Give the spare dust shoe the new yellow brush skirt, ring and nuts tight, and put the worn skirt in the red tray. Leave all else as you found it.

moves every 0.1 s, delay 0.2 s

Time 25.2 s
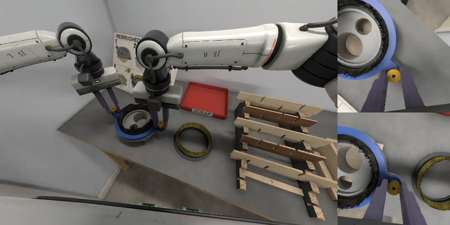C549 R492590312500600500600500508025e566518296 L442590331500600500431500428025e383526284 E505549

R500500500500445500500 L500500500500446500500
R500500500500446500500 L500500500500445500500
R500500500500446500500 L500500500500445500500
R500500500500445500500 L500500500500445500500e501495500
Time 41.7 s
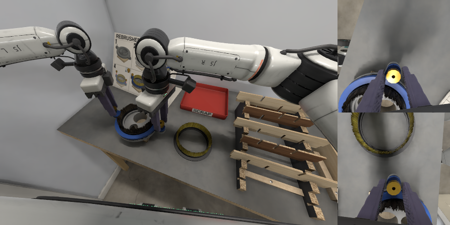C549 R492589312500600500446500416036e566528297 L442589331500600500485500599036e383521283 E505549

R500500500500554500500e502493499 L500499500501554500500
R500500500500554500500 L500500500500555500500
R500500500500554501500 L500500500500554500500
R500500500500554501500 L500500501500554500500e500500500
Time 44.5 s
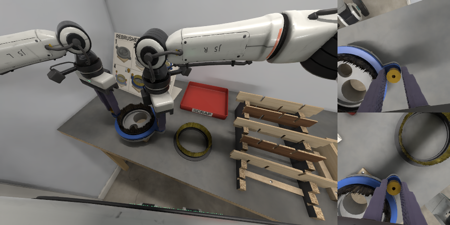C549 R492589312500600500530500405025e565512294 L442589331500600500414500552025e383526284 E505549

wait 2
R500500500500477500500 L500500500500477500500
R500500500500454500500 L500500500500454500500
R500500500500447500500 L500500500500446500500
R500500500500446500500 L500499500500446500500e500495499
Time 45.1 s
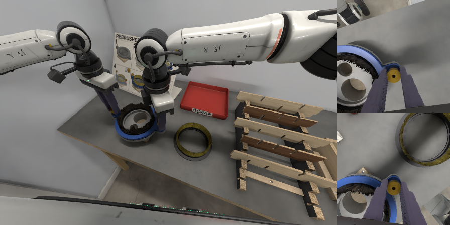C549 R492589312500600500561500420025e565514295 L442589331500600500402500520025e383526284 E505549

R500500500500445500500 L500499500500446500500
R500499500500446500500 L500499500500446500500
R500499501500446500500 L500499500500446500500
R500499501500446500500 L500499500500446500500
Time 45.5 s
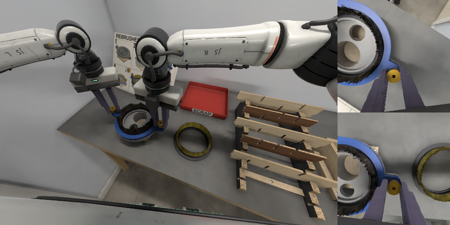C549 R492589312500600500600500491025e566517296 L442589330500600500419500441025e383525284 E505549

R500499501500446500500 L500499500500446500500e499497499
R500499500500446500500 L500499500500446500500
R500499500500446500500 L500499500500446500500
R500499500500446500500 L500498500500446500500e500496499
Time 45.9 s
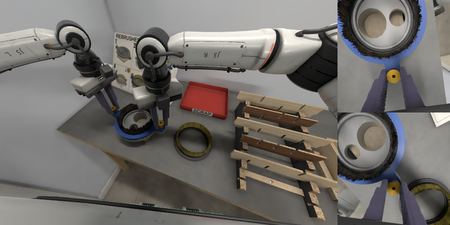C549 R492589312500600500574500567025e566521296 L442589330500600500488500401025e383525284 E505549

R499499500500446500500 L500498500500446500500
R499499500500446500500 L500498501500445500500
R499498500500446500500 L500498501500445500500
R499498500500445500500 L500498501500446500500e501495500
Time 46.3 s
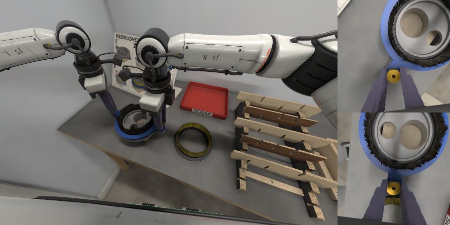C549 R493589312500600500501500600025e566523297 L442589330500600500566500425025e383524284 E505549

R499498500500445500500 L500498501500446500500
R499498500500446500500 L500498501500446500500
R499498500500446500500 L500498501500446500500
R500498500500446500500 L500498501500446500500e500495499
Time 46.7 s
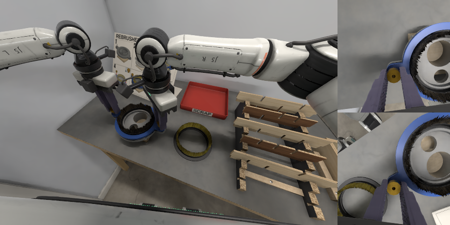C549 R492589312500600500427500568025e566525297 L442589330500600500600500497025e383523283 E505549

R500498500500446501500 L500497501500446500500
R500498500500446500500 L500497501500446500500
R500498500500446500500 L499497501500445500500
R500498499500446500500 L499497501500445500500e501493499
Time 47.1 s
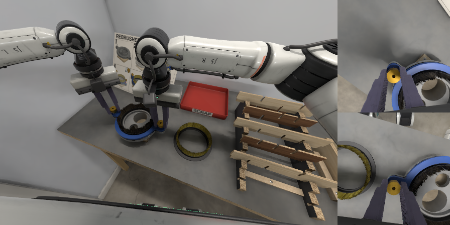C549 R492589312500600500400500502025e566527297 L442589330500600500577500564025e383521283 E505549

R500500499500446500500 L500499500500446500500
R500500500500449500500 L500500500500450500500
R500500500500468500500 L500500500500469500500
hold
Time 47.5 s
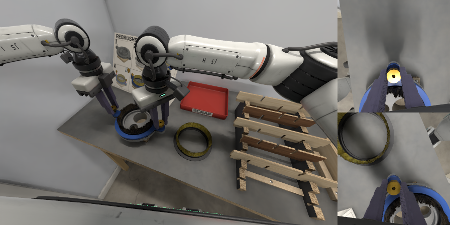C549 R492588312500600500430500428025e566528297 L442588331500600500505500600025e383519283 E505549

hold
L500500500500500500500
hold
R500498500 L500498500500501500500
R500491500500502500500 L499491499500505500500
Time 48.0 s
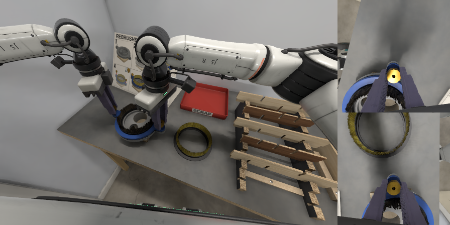C549 R492588312500600500445500417025e566528297 L442588331500600500487500599025e383519283 E505549

R500484496500505500500 L497483496500513500500
R498483482500514500500 L490482484500529500500
R496487468500522499500 L483487472500543500500
R494499461500526499500 L479500467500550500500
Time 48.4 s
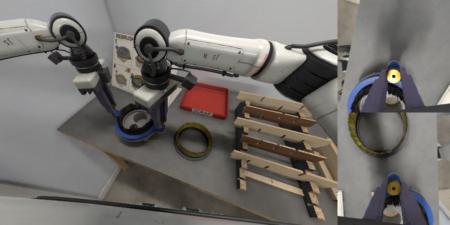C549 R492583308500600500436500423025e566525297 L440582327500600500511500599025e381519280 E505549

R493514461499528500500e497499500 L480513468500551501500e479513473
R496531472499529501500 L485528477499552501500e486512480
R498542485499529500500 L492538487499552501500
R500544494499527500500 L497542495499550500500
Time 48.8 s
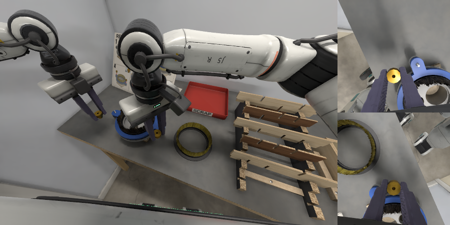C549 R490586294500600501413501451025e565525297 L432585316500600501570499571025e372524269 E505549

R500539498500523500500 L499540499500547500500
R500528500500516501500 L500531500501536499500
R500518500500509501500 L500522500501523499500
R500512500 L500514500500511500500
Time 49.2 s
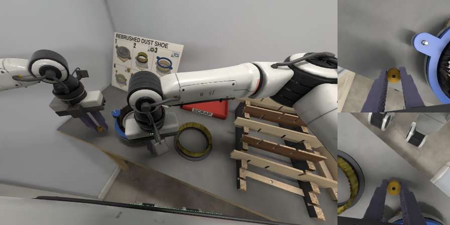C549 R489604291501600500401501487025e564533298 L431603313500600499600500506025e371529268 E505549

R500508500500501500515 L500508500500503500515
L500504500
L500501500500500500500
hold
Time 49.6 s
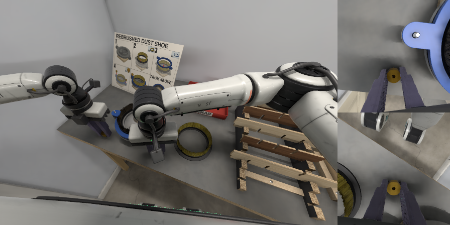C549 R489608291500600500400500493025e564535298 L431609313500600500600500491025e371531268 E505549

hold
hold
R500500500
hold
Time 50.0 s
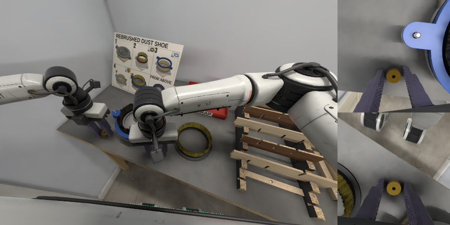C549 R489609291500600500400500492040e564535298 L431609313500600500600500491040e371531269 E505549

hold
R500483500500516500496 L500484500500518500504e499494498
R500465500500533500500 L500468500500537500500e499489497
R500455500500542500500 L500460499500545500500e499489497
R500454500500545500500 L501459500500548500500e501488499
R500458500500541499500 L504461506500549500500
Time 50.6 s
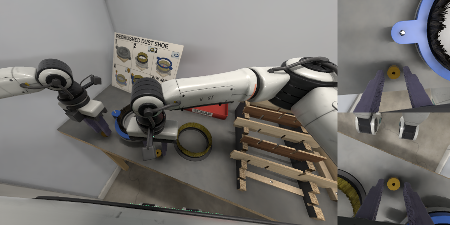C549 R489596292499600500406499534040e565529298 L431597313500600500585500448044e371528267 E505549

R500467500500533499500 L509465513500548501500
R500481500500518500500 L517477522499548501500
R500495500499506500500 L522491530499549500500
L523505531500549500500
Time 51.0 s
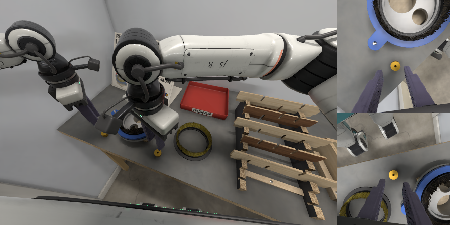C549 R489582292500600501432500573036e564520297 L435582319500600500527500404044e376522274 E505549

R500501500 L520515527501545500500e520500524
L512522516501528500500
L504524505501510500500
L499519501
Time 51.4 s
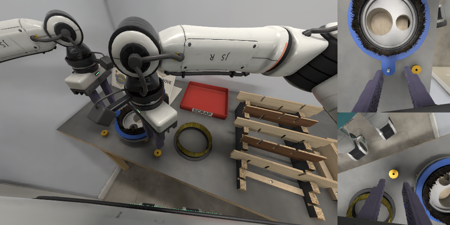C549 R489582291500600500433501574036e564520296 L443586329500600500469500405044e384522284 E505549

L499512500500500499500
L500506500
L500502500500500500500
hold
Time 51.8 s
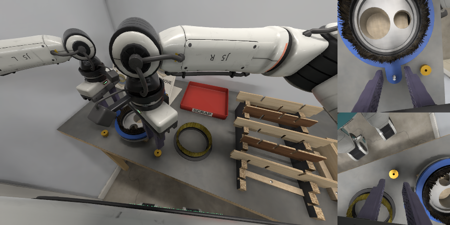C549 R489582291500600500433500574036e564520296 L443594330500600500465500406044e383525284 E505549

hold
L500500500500500500460
L500500500500500500460
L500500500500500500460
hold
L500500500500500500462
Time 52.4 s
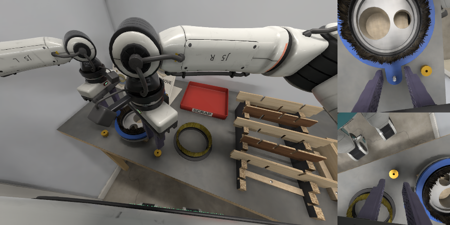C549 R489582291500600500433500574036e564520296 L443594330500600500465500406032e384525284 E505549

hold
L500496500
L500490500
L500481500
L500470500
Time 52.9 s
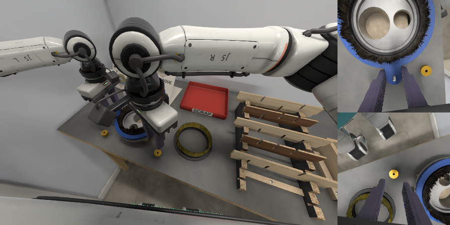C549 R489582291500600500433500574036e564520296 L443593330500600500465500406031e384524284 E505549

L494464505500504500500
L482465513500511500500
R496495505 L470474521500521500500
R490487514 L461487527500532500500e496497495
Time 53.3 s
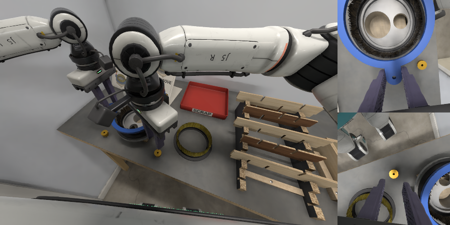C549 R489582291500600500433500574036e564520296 L441579332500600500460500408031e384520283 E505549

R484487525500500500497 L457496530500539500500
R479495533500500500497 L456499531501542500500
R480507532 L459501529501539500500
R484521525 L465501525501533501500
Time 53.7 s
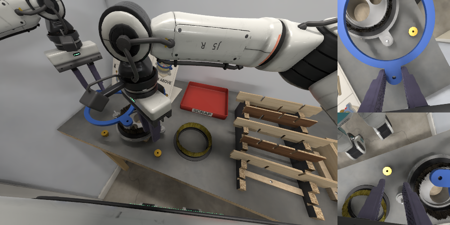C549 R484578300500600499433501574036e557519296 L424574344501600499420500439031e383521283 E505549

R491527515 L477500517501523501500
R497526506 L490500508500511501500
R499520501 L498500502
R500513500
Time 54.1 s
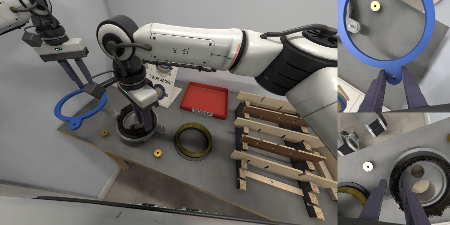C549 R478586309501600499433501574033e552524297 L411574353501600500402501478031e384521284 E505549

R500507500501500501467
R500503500
R500501500500500500500
hold
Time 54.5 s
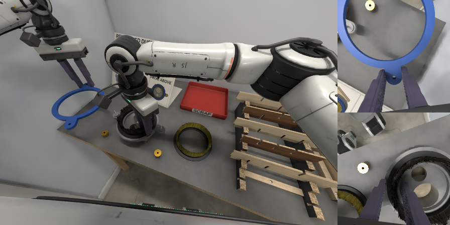C549 R478591309500600500433500574033e553526297 L411574353500600500402500479031e384521284 E505549

hold
hold
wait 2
R500490500
R502479500
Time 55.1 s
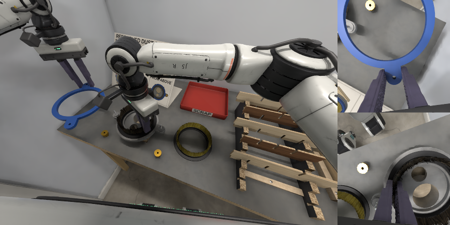C549 R478592309500600500433500574007e553526297 L411574353500600500402500479031e384521284 E505549

R510470499500502500500
R521467498500505500500
R537476497500508500500
R549488496500511500500
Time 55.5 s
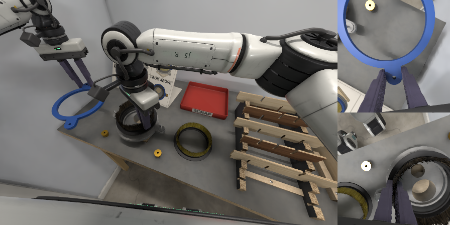C549 R482582309500600500434500575007e557520297 L411574353500600500402500479031e384521284 E505549

R554496497499512500500
R554500501499511499500
R552502508499511499500
R551503516500512499500
